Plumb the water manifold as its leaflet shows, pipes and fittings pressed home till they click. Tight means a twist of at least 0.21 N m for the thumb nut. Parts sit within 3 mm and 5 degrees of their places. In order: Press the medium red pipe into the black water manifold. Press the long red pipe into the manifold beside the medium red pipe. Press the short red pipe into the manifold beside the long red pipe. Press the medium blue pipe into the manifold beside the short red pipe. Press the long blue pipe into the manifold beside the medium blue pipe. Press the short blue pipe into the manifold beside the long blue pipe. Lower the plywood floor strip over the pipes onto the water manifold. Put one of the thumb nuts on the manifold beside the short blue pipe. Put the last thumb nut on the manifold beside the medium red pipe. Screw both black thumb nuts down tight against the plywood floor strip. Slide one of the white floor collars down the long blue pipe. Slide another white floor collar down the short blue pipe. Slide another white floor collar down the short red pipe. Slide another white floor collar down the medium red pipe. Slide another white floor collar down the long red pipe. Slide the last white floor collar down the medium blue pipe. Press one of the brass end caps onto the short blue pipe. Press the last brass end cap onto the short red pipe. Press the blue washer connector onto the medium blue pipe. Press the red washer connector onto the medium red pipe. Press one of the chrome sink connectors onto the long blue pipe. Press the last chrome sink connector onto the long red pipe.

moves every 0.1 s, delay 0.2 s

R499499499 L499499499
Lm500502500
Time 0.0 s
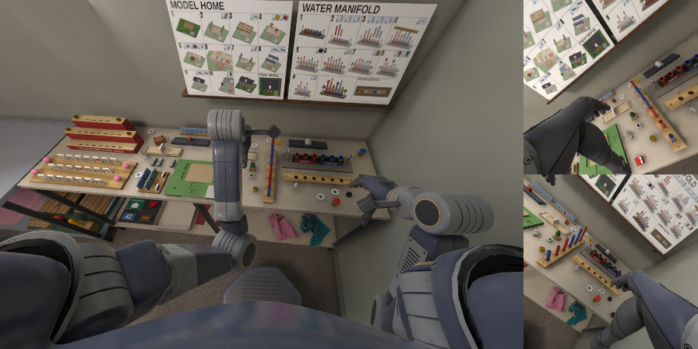C556 R570618303500600500504500600096t515488623i521606624m504606625r487607622l472604602e575629233 L486615350500600500496500400096t515512623i521394624m504394625r487393622l472396602e482619271

Li498500500m500519499r500511501l500502501
Li496500500m500544485r500542494l502524507
Li495500500m501554462r502563467l506554496
Lm502539457r503549448l507560467
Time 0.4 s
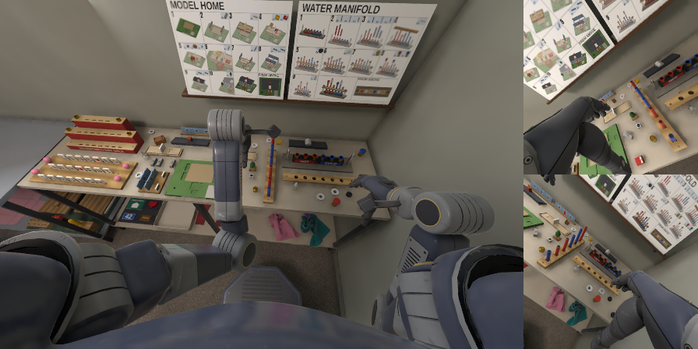C556 R570618303500600500504500600096t515488623i521606624m504606625r487607622l472604602e575629234 L486615350500600500496500400090t515512623i519394624m504418622r487412622l472404606e482619271

Li498500500m501516471l504536455
Lm501503489l501509467
L499500499m501501494r500500496l500499488
Lm500500495r500499495l501500495
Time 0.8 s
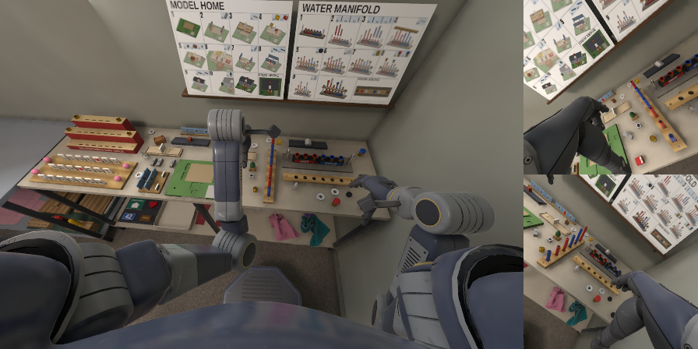C556 R570618303500600500504500600096t515488623i521606624m504606625r487607622l472604602e575629234 L486615350500600500496500400071t515512623i515395624m506456579r490461571l478462565e483619272

Rm500498500 Ll501499496
Ri498500500m500481499r500489501l500498501 Lm500500499
Ri496500500m500456485r500458494l502476507
Ri495500500m502446462r502437467l506446496
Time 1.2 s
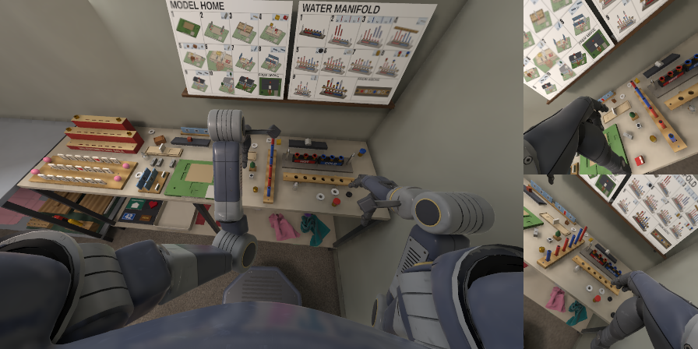C556 R570618303500600500504500600096t515488623i521606624m504600625r487604622l472604603e575629234 L486615350500600500496500400072t515512623i515394624m506457574r490460566l479461560e482619271

Rm502461457r503452448l507440467
Ri498500500m502484471l505464455
Rl501491467
Rm500499494l500501486
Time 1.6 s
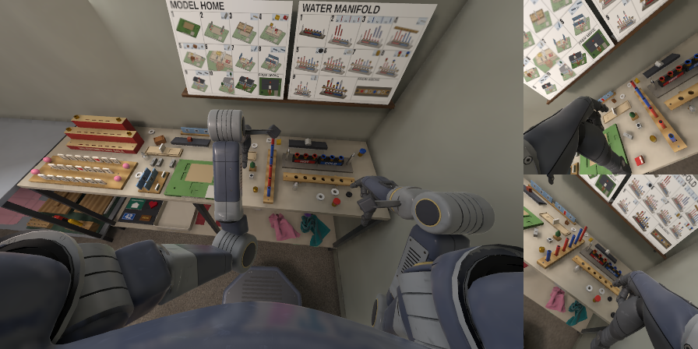C556 R570618303500600500504500600071t515488623i516604624m506544581r490540574l479537575e575629234 L486615350500600500496500400072t515512623i515394624m506457574r490460566l479461559e482619271

Rm500500495r500500498l500501496
Rr500500496l500501497 B503497499
B510490498
B519480496
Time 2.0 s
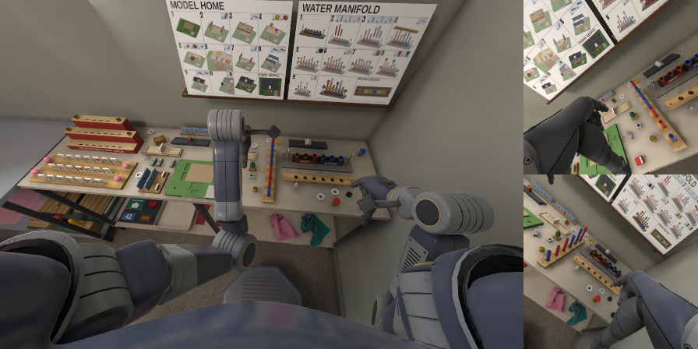C556 R570617303500600500504500600072t515488623i515606624m506543574r490540569l479539561e576629234 L486615350500600500496500400072t515512623i515394624m506457574r490460566l479461559e483619272

B528470493
B534463491
B539459490
B541457490
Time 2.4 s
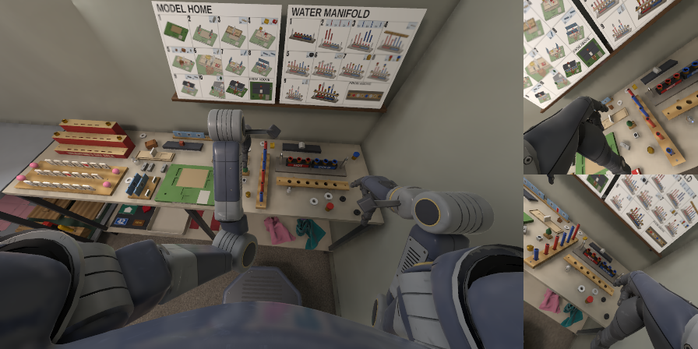C556 R571617304500600500504500600072t515488623i515606624m506543574r490540567l478539560e577629234 L487615350500600500496500400072t515512623i515394624m506457574r490460566l479461559e484619272

B540458490
B536461491
B531467493
B524475494
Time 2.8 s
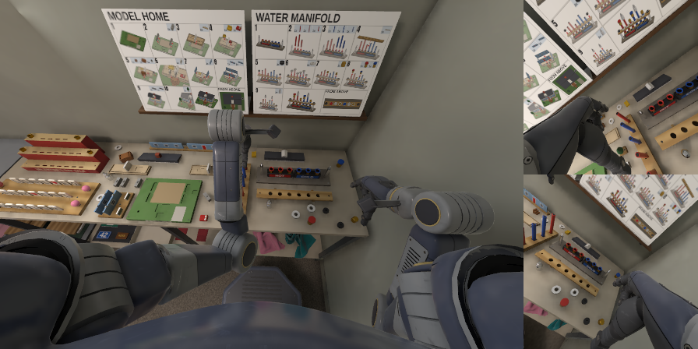C556 R570618303500600500504500600072t515488623i515606624m506543574r490540567l478539560e575629233 L486615350500600499496499400072t515512623i515394624m506457574r490460566l479461559e482619270

B515484496
hold
hold
hold
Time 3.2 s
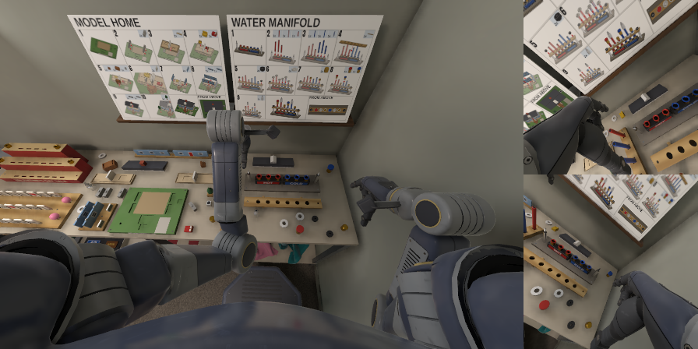C556 R569618302500600500504500600072t515488623i515606624m506543574r490540567l478539560e573629232 L485615349499600499496499400072t515512623i515394624m506457574r490460566l479461559e480619270

hold
hold
R503502502
hold
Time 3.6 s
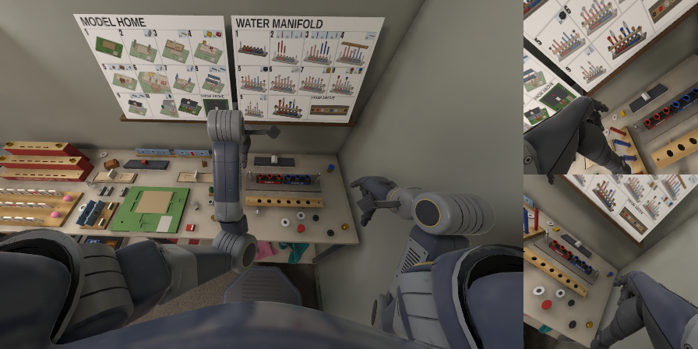C556 R570617303500600500504500600072t515488623i515606624m506543574r490540567l478539560e576629234 L486615350500600500496500400072t515512623i515394624m506457574r490460566l479461559e483619272

hold
hold
hold
R499500499 L499500499
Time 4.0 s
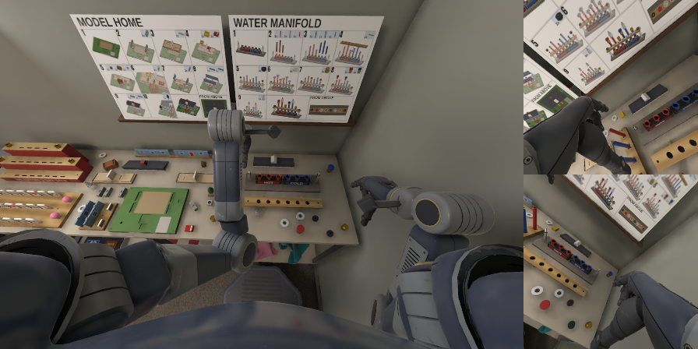C556 R570618303500600500503500600072t515488623i515606624m506543574r490540567l478539560e575629233 L486615350500600500496500400072t515512623i515394624m506457574r490460566l479461559e482619271

R500505500e501504500 L500504500e500504501
R500512499e501512500 L500512500e500512501
R499519499e497520500 L499520499e500519500
R499524499e489524499 L499524498e498523498
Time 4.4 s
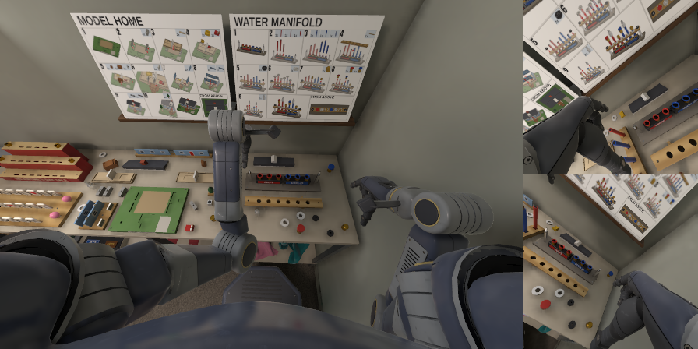C556 R570618303500600500503500600072t515488623i515606624m506543574r490540567l478539560e575629233 L486615350500600500496500400072t515512623i515394624m506457574r490460566l479461559e482619271

R499524498e489524498 L499523499e498522498
R499522498e494522499 L498522499e499521499
R499520499e501520500 L499520499e500520500
R499518499e505519501 L499518499e501519501
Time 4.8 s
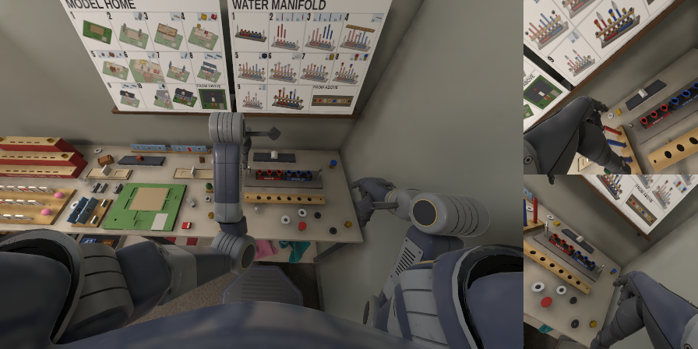C556 R570619303500600500504500600072t515488623i515606624m506543574r490540567l478539560e570630233 L486616350500600500496500400072t515512623i515394624m506457574r490460566l479461559e482620271

R499514499e516516503 L499513499e503517504
Re517508503 L499506499e503510504
hold
hold
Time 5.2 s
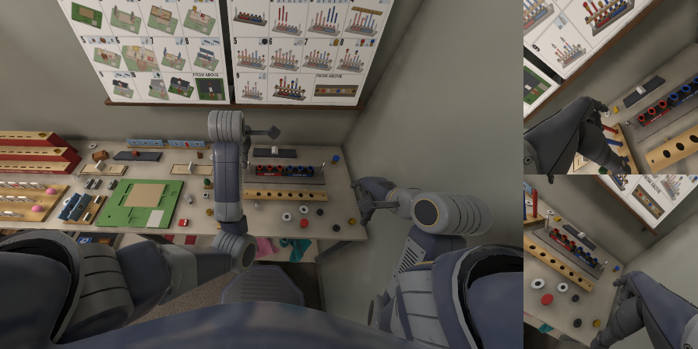C556 R570617303500600500504500600072t515488623i515606624m506543574r490540567l478539560e575629234 L486615350500600500496500400072t515512623i515394624m506457574r490460566l479461559e483619272

hold
hold
L495505496500503500500t500497501i500503501
L489511492500506500500t500489502i500511502
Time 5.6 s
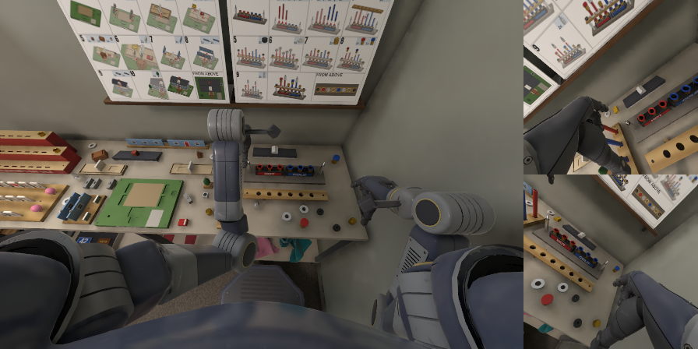C556 R570617303500600500504500600072t515488623i515606624m506543574r490540567l478539560e575629234 L486615350500600500496500400072t515512623i515394624m506457574r490460566l479461559e483619272

R499500499 L482517489500510500500t500489501i500511501
L477521486500514500500t500488500i500513500
L474524485500516499500t500491500i500511500
L474524484500516499500t500489500i500512500
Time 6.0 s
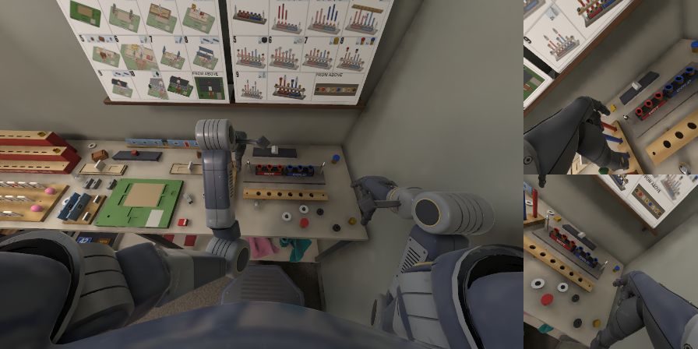C556 R570618303500600500504500600072t515488623i515606624m506543574r490540567l478539560e575629234 L479622346499600500481500402052t515500625i515408625m506457574r490460566l479461559e475624267

L475524484500516500500t500488500i500512500
L476524485500516500500t500490500i500512500
L479522487500514499500t500490500i500505500
L482518489500511499500t500501500
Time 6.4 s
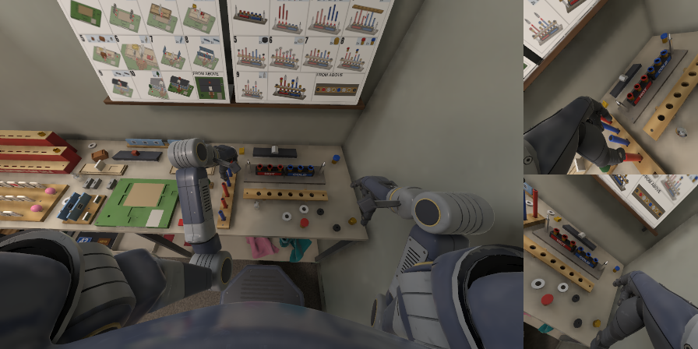C556 R570618303500600500504500600072t515488623i515606624m506543574r490540567l478539560e575629234 L470631340500600500460500408033t515487625i515422625m506457574r490460566l479461559e467629261

L488513492500507500500t500494499i500509499m500500499r500500499l500500499
L493508495t500498500i500502500m500499500r499500500l500500501
L497503497500501500500t500498500i500502500m500499500r500500501l500500501
Lt500498500i500497500m500500501r500500501
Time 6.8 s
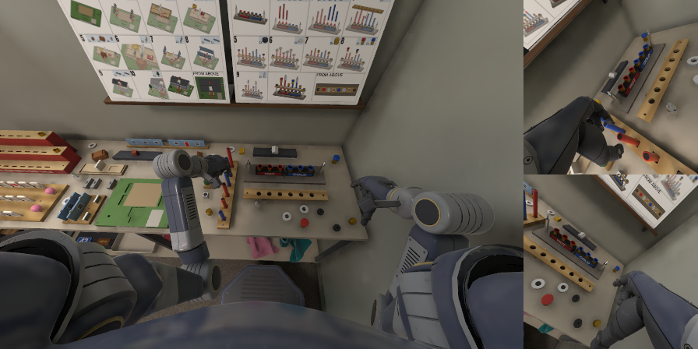C556 R570618303500600500504500600072t515488623i515606624m506543574r490540567l478539560e575629234 L463639336500600500447500415022t515480624i515430625m506457574r490460565l479461559e460631255

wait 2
L499500499
L499501499t500496500i500503500
L499508500t500495500i500504500
L499515500
